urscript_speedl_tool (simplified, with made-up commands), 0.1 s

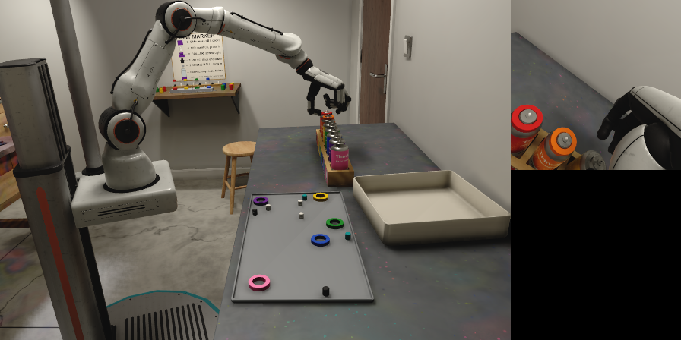R 252 370 1488, 4 100 0, 100 -4 -7, 30, tips 23 30 155, 23 102 156, 9 62 105, -14 58 93, -30 55 85. Base. Camera 517, -2 36 93, 100 6 0

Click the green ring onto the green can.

speedl(in_tool([-0.240, -0.009, -0.024, -0.05, -0.06, 0.26]), a=5)
rq_move(200)
set_thumb([0.000, 0.000, 0.000])
set_index([0.000, 0.000, 0.000])
set_middle([0.000, 0.000, 0.000])
set_ring([0.000, 0.000, 0.000])
set_little([0.000, 0.000, 0.000])
set_base([0.000, 0.000, 0.00])
